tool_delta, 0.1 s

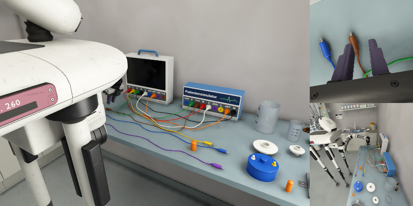R -272 478 1074, -33 91 26, 62 0 78, 24. Base. Camera 535, -1 42 91, 100 2 0

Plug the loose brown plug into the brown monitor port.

R494487510505500489500 B500500500
